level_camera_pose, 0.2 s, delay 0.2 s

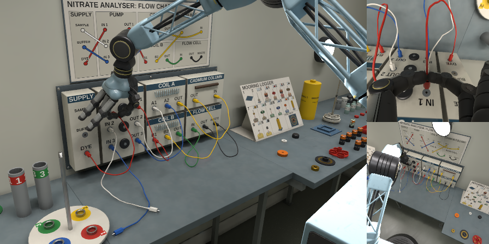R -225 390 1018, -19 95 24, -78 0 -63, 0, tips 0 -13 158, 30 118 163, 0 8 160, -30 118 163. Base. Camera 652, 1 37 93, 100 -3 0
R444597505481595524422500437000t500500500i500500500m500500500r500500500 B500500500

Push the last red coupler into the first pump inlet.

R443598505480595524423500437000t500502499i500503498m500495497r500502498
